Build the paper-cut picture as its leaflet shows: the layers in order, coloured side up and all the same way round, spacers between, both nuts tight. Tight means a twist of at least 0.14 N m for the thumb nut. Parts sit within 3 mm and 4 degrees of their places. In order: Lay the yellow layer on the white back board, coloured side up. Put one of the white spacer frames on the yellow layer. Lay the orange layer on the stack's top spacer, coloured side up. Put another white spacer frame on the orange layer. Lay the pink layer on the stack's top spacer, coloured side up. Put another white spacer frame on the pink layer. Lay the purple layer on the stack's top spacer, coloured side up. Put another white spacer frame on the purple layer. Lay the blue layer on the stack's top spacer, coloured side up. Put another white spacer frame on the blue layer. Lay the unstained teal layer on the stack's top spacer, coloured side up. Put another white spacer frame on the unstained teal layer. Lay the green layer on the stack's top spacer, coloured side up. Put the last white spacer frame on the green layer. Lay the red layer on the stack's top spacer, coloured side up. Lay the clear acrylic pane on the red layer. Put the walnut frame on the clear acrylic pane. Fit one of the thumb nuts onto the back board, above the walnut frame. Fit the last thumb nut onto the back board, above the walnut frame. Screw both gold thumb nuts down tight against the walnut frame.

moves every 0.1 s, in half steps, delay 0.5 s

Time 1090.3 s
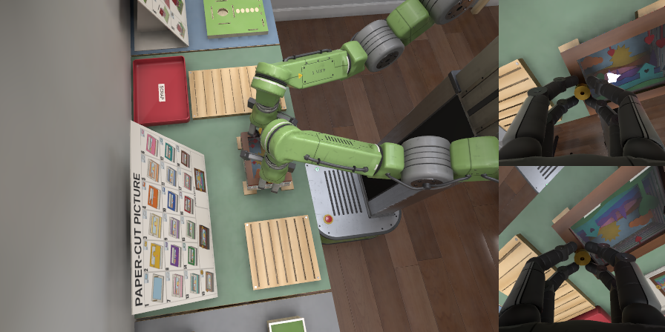C570 R523715358502600500473500404015t519485646i518515647m482515646r482485646e592657390 L527715320500600500507500600014t518515647i518485647m482485647r482515647e603653309

R502498502498388500500 L502500500500388500500
R502498500500388500500 L502498500498388500500
R502500500500388500500 L502498502498388500500
R502498500498388500500 L502500502500388500500
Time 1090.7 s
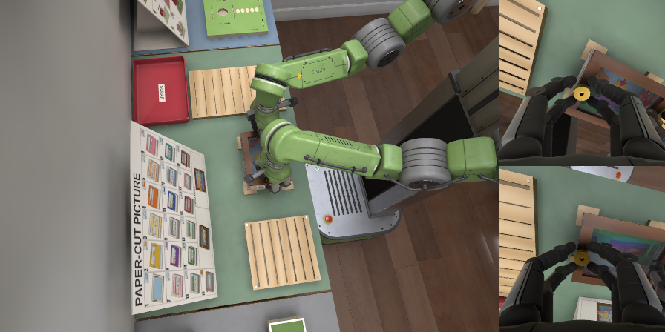C570 R523715358502600500543499410016t519484646i518516647m482516647r482484646e592656390 L527715320500600499439500579016t518516647i518484647m482484647r482516647e604655309

R502498500498388500500 L500498500500388502500
R502498502500388500500 L502498500500388502500
R502500502500388500500 L502500500500388500500
R502498500498388500500 L502500500500388500500
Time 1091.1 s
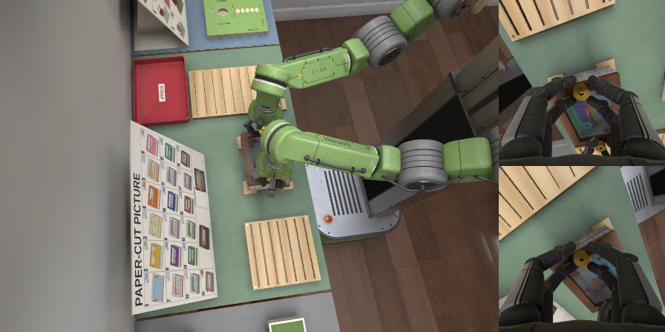C570 R523715358502600501598499482016t519484646i518516646m482516647r482484646e592654390 L527715320500600499400500498016t518516647i518484647m482484647r482516647e603657309

R502498500498388500500 L502498502500388500500
R502500500498388500500 L502498502500388500500
R502498502498388500500t500501500i500499500m500498500r500501500 L500498500500388500500t500498500i500502500m500502500r500498500
R502498502498388500500t500504500i500495500m500495500r500504500 L502500500500388500500t500494500i500505500m500505500r500494500
